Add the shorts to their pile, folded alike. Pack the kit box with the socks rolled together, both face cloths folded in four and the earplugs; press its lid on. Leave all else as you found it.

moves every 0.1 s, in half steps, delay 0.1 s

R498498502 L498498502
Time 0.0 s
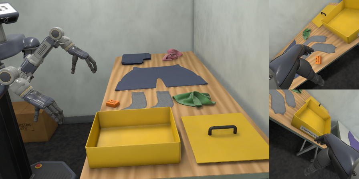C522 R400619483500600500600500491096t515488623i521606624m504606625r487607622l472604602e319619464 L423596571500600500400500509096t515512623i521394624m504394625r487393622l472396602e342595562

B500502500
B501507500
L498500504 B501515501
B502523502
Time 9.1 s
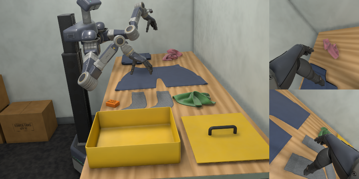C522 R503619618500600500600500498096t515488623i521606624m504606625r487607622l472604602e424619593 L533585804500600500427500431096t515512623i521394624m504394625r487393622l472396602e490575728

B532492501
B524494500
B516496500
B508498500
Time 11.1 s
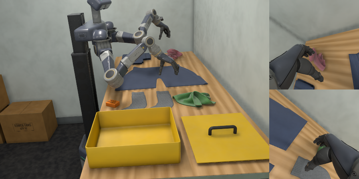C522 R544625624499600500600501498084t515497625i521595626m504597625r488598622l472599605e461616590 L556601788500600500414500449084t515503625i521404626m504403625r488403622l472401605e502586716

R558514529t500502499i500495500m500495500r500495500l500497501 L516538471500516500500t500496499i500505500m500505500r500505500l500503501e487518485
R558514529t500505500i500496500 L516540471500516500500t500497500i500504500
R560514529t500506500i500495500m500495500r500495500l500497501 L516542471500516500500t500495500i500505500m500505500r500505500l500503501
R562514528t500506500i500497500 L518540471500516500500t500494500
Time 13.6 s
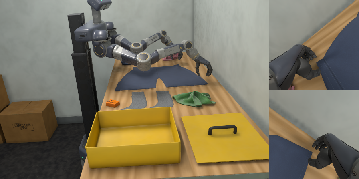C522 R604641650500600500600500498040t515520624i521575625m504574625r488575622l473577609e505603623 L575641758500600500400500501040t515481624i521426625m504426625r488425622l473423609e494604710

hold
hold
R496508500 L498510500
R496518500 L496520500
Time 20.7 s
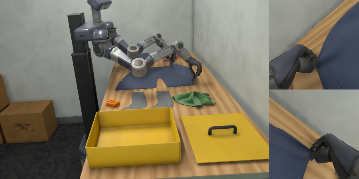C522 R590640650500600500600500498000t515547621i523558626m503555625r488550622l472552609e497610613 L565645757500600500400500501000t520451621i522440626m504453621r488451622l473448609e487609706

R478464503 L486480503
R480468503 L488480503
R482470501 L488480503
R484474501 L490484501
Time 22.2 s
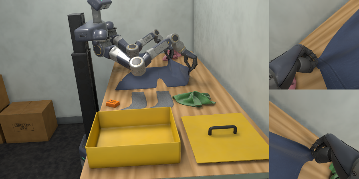C522 R582628650501600500600499499000t515547621i523558626m503555625r488550622l472552609e495606609 L560638757501600500400501501000t520451621i522440626m504453621r488451622l473448609e486606704

R470464502500500496500e489488483 L482482503500500496500
R468464502500500496500 L480482503500500496500
R464464502500500496500 L478482501500500496500
R464464502500500496500 L478482501500500494500
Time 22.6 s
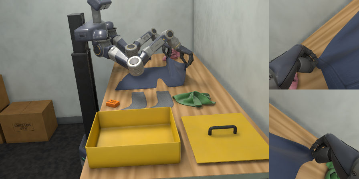C522 R575620650505600500600495499000t515547621i523558626m503555625r488550622l472552609e492604605 L557634757504600500400504501000t520451621i522440626m504453621r488451622l473448609e484605702

R462464502500500496500 L478482503500500494500
R460466502500500494500 L476484503500500496500
R458468504500500494500 L474486502500500496500
R456470503500500496500 L474486502500500496500e492492494
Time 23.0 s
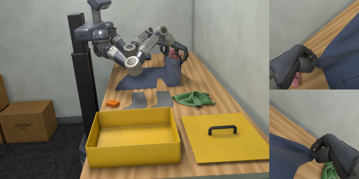C522 R568613650509600500600491499000t515547621i523558626m503555625r488550622l472552609e489603602 L552631757508600500400508501000t520451621i522440626m504453621r488451622l473448609e482605700

R456472503500500496500 L474486504500500496500
R454472503500500494500 L474486504500500494500
R454474505500500494500e483492483 L474488504500500494500
R454476503500500496500 L474490502500500494500
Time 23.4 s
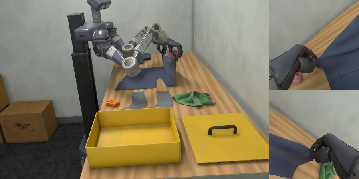C522 R558607650513599500599487499000t515547621i523558626m503555625r488550622l472552609e486603599 L547628757512599500401512501000t520451621i522440626m504453621r488451622l473448609e479604699

R452478503500500496500 L474490502500500494500
R452480503500500494500 L472490504500500494500
R452482503500500496500 L472490504500500494500
R452482503500500496500 L474492502500500494500
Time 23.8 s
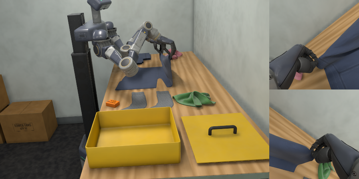C522 R548602650517598500598483499000t515547621i523558626m503555625r488550622l472552609e482602596 L542626757516599500401516501000t520451621i522440626m504453621r488451622l473448609e476605697

R452484503500500496500 L474494502498500496500e487498491
R452486503500500496500 L474494504498500496500l500501500e489496491
R454488503500498496500e475486481 L476494503500500494500e490498495
R456488503500500496500e468474474 L476494501
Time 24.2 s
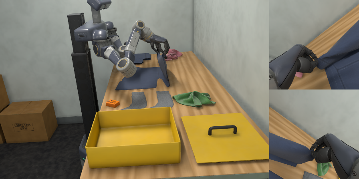C522 R538599651521598500598479499000t515547621i523558626m503555625r488550622l472552609e479602594 L536624757520598500402520501000t520451621i522440626m504453621r488451622l472448609e474605696

R458490502500500496500e464466474 L476494501500500496500
R462492502500500496500e465468478 L478496503500500496500
R476496503e477482485 L486500503
L496500502500500498500
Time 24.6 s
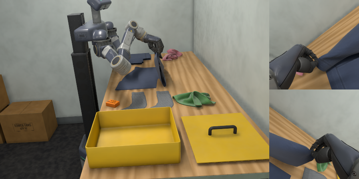C522 R530597651524597500597476499000t515547621i523558626m503555625r488550622l472552609e471596588 L532623757523597500403523501000t520451621i522440626m504454621r488451622l472449609e471606694

hold
hold
hold
hold
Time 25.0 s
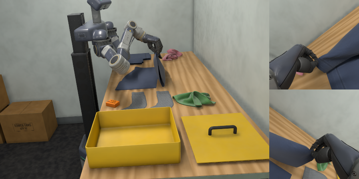C522 R529597651524597500597476499000t515547621i523558626m503555625r488550622l472552609e470595588 L532623757524597500403524501000t520451621i522440626m504454621r488451622l472449609e470606694

R498496502 B499500500
R502496502 L502500502 B498500500
R504498502 L504498502 B497500500
R504498502 L504498502 B496500500
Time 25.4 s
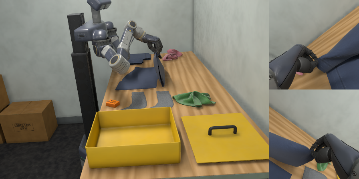C522 R529597651524597500597476499000t515547621i523558626m503555625r488550622l472552609e470595588 L532623757524597500403524501000t520451621i522440626m504454621r488451622l472449609e470606694

R506498502 L506500502 B495500500
R508498502 L508500502 B495500500
R508498502 L510498501 B494500500
R512498501 L512498501 B493500500
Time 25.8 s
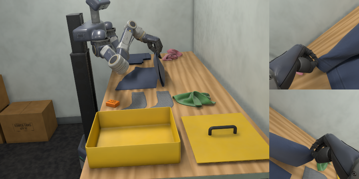C522 R529597651524597500597476499000t515547621i523558626m503555625r488550622l472552609e469595588 L531623757524597500403524501000t520451621i522440626m504454621r488451622l472449609e469606695

R512498501 L512500501 B493500500
R512498501 L514500503 B492500500
R516498501 L516500503 B491500500
R516498503 L516498501 B490500500
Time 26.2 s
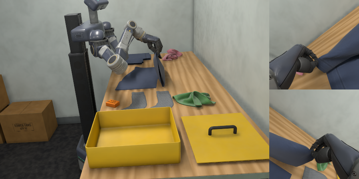C522 R529597651524597500597476499000t515547621i523558626m503555625r488550622l472552609e467595589 L532623757524597500403524501000t520451621i522440626m504454621r488451622l472449609e467606696

R516498503 L518498501 B490500500
R520498501 L520498501 B489500500
R522498501 L520500503 B489500500
R522498501 L522500503 B488500500
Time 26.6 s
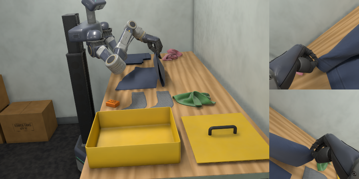C522 R529597651524597500597476499000t515547621i523558626m503555625r488550622l472552609e464595590 L531623757524597500403524501000t520451621i522440626m504454621r488451622l472449609e464606696

R522496501 L522498501e510492503 B487500500
R522496501 L524498501 B487500500
R522498501 L524498503 B486500500
R526500502e508494504 L526500502 B486500500
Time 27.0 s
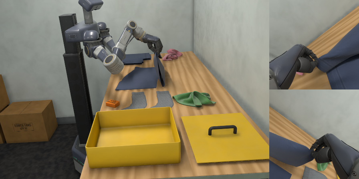C522 R529597651524597500597476499000t515547621i523558626m503555625r488550622l472552609e461595591 L531623757524597500403524501000t520451621i522440626m504454621r488451622l472449609e461605697

R528498502 L526500500 B485500500
R526496500 L528498500 B485500500
R528498500 L528498500 B484500501
R528498500 L528498500 B484500501
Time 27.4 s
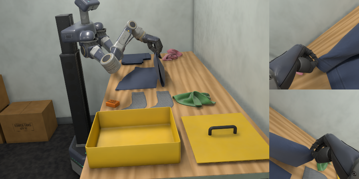C522 R529597651524597500597476499000t515547621i523558626m503555625r488550622l472552609e457594592 L531623757524597500403524501000t520451621i522440626m504454621r488451622l472449609e457605699

R528498500 L530498502 B484500500
R530496502 L530498502e517490509 B484500499
R532496502 L530500500 B484500500
R530498500 L530500500 B483500500
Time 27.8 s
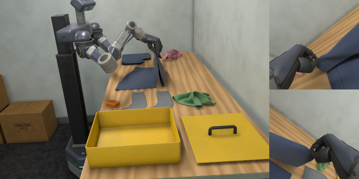C522 R529597651524597500597476499000t515547621i523558626m503555625r488550622l472552609e453593595 L531623757524597500403524501000t520451621i522440626m504454621r488451622l472449609e454604701

R530498500 L532498502 B483500500
R530498500 L532498502 B483500500
R530498502 L530498500 B483500501
R532498502e512492507 L532500500 B483500500
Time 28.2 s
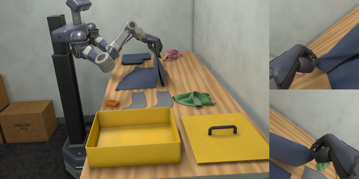C522 R529597651524597500597476499000t515547621i523558626m503555625r488550622l472552609e449593597 L531623757524597500403524501000t520451621i522440626m504454621r488451622l472449609e449603703

R532496502 L532498502e519492513 B483500500
R530496500 L530498502e517488511 B482500500
R530498500 L530498502 B482500500
R530498500 L530500500 B483500500
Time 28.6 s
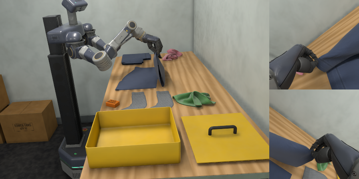C522 R529597651524597500597476499000t515547621i523558626m503555625r488550622l472552609e444591599 L531623758524597500403524501000t520451621i522440626m504454621r488451622l472449609e445601706

R530498500 L532498502 B484500500
R532498502 L532500502 B484500500
R530498502 L530498502 B484500500
R528496500 L528498500 B484500501
